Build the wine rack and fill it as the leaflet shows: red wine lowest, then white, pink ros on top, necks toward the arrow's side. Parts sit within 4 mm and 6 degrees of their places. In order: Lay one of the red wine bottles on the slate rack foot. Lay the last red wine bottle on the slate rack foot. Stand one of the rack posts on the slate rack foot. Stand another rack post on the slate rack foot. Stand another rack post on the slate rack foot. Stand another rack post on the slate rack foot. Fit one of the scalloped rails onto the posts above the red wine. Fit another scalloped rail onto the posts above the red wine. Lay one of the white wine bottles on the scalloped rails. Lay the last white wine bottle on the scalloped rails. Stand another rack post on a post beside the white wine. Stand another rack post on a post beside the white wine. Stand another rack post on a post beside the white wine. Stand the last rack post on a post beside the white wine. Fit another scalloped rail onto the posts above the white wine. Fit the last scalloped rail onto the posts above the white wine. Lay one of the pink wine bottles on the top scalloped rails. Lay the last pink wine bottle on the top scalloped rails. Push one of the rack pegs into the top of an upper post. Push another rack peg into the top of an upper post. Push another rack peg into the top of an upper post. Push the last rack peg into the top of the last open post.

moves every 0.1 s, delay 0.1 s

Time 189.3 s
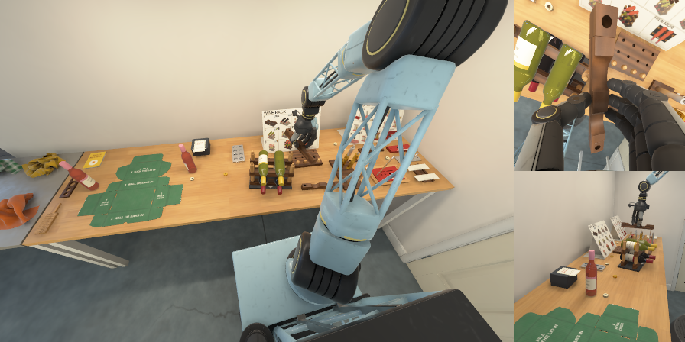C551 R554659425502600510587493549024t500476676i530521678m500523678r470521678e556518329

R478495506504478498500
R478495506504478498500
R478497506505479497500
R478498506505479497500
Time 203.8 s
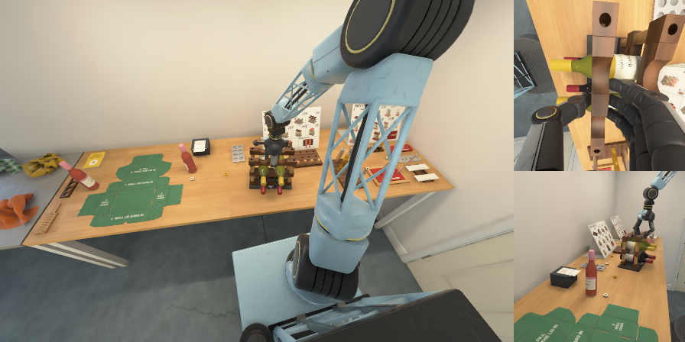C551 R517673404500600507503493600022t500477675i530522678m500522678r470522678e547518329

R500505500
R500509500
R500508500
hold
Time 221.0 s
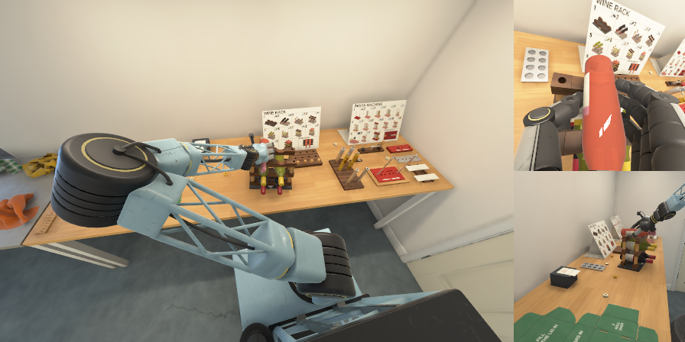C551 R505671418531561573593466490049t500465675i530534677m500537678r470523676e436558290

Rt500505499i500497500m500495499r500499500
Rt500499500i500501500m500501500r500501500
hold
Ri500501500m500501500r500501500
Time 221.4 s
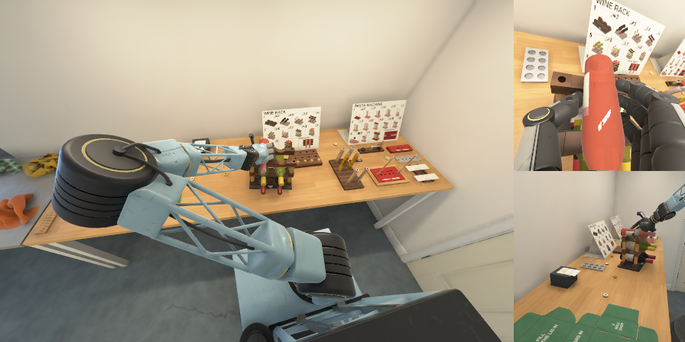C551 R505671418531561573593466489052t500463676i530535677m500538678r470523676e436558290

Rt500500499i500501500m500501500r500501500
Rt500498499i500503500m500503500r500503499
Rt500494500i500508501m500508500r500511500
Rt500489500i500511501m500510500r500522501
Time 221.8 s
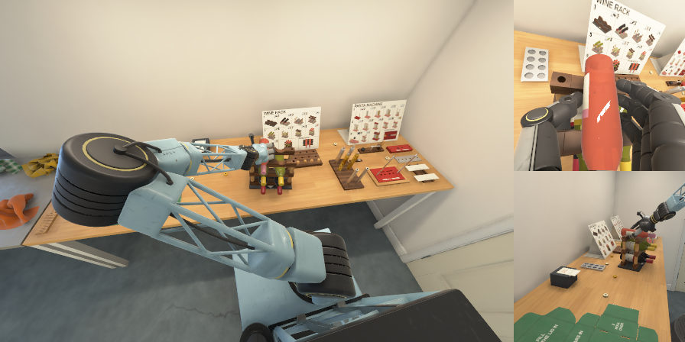C551 R505671418531561573593466490056t500461675i530537677m500540678r470527676e436558290

Rt500485500i500512501m500511500r500527501
Rt500485500i500507500m500506500r500515501
R501500500t500488500i500502500m500502500r500505501
Rt500492500m500499500r500498500
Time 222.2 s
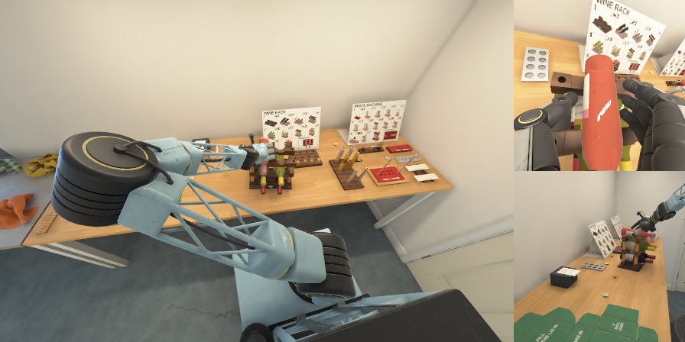C551 R505671418531562573593466490080t500448675i530549678m500551678r470551678e436557290

Rm500498500r500498500
Rt500498500
Rt500501500
Rt500502500m500499500
Rt500503500
Rt500504500
Rt500505501
Rt500505501
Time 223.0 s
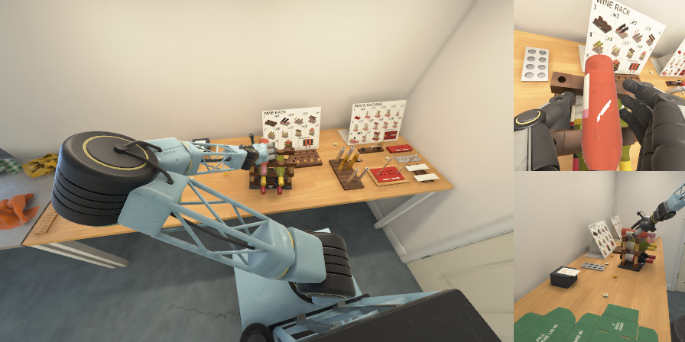C551 R505671418531562573593466490081t500445675i530548678m500549678r470549678e437557290

Rt500504501
Rt500504500
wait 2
R500498500i500501500
R500491500t500497500i500504500m500503500r500503500
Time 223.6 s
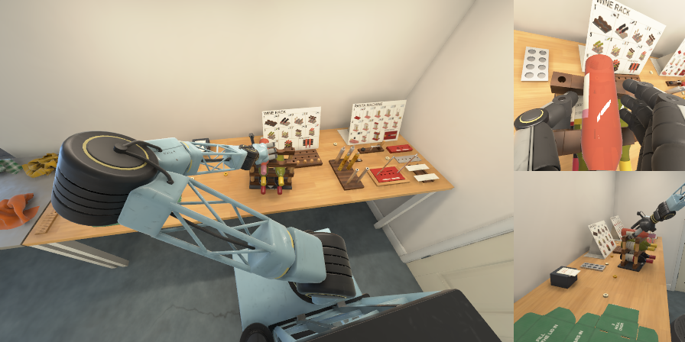C551 R505671418531562573593466490076t500450676i530548678m500549678r470549678e437557290

R500481500t500492500i500507500m500507500r500507500
R501470501t500489500i500507500m500507500r500507500
R501463501t500490500i500505500
R501463500t500495500
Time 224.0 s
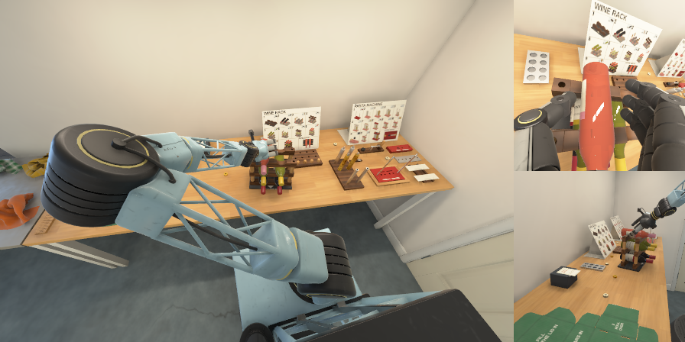C551 R505664418531562573593466490086t500445676i530554678m500554678r470554678e441551287

R500467500t500499500
R500475500t500501500m500501500
R500484501
R500492500
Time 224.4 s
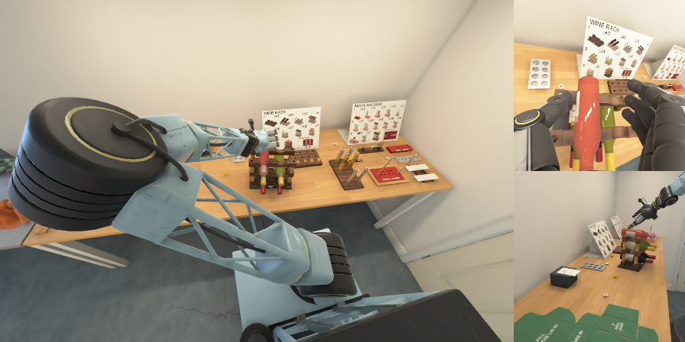C551 R505651418530562572593466490092t500440676i530556678m500556678r470556678e450539281

hold
hold
hold
B499500502
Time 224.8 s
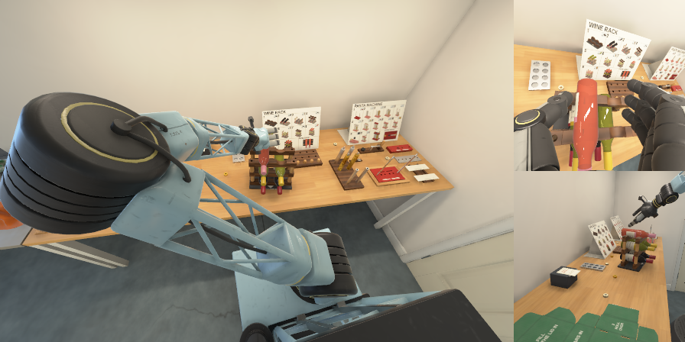C551 R505648418531562572593466490092t500440676i530556678m500556678r470556678e451538280

B495500509
B490500520
B485500532
R499499499 B480499542
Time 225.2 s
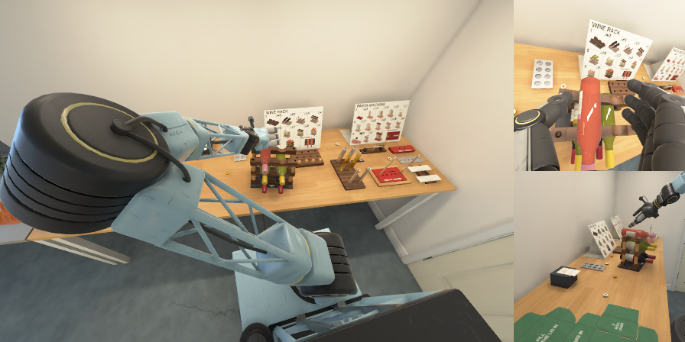C551 R505649418531562572593466490092t500441676i530556678m500556678r470556678e451538280

B475499551
R499499499 B470498558
B467498565
R499500499 B464498571
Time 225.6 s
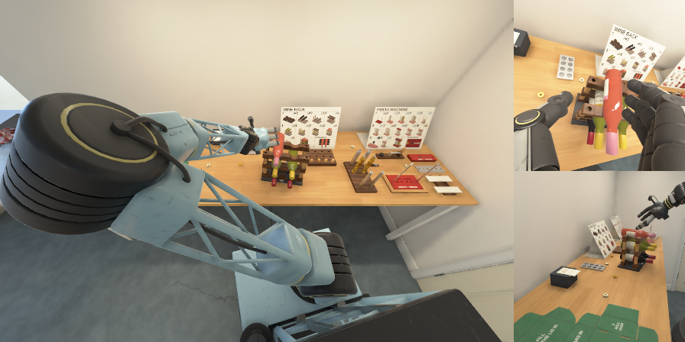C551 R505649418531562572593466490092t500441676i530556678m500556678r470556678e451538280

B462497575
B461497579
B460497579
B461497577
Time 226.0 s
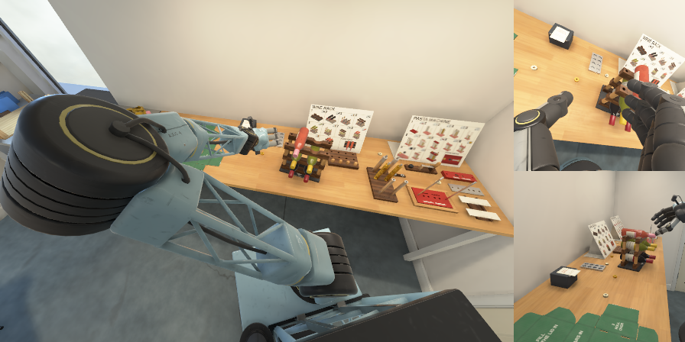C551 R504649418531562572593466490092t500441676i530556678m500556678r470556678e451538280

B461497576
B463497573
B466498567
B470498561
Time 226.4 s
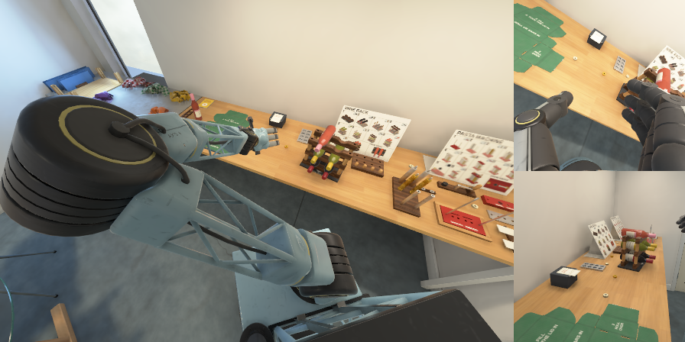C551 R504649418531562572593466489092t500441676i530556678m500556678r470556678e451539280

B473498554
R501500500 B477498546
B482499535
R502500502 B487499524
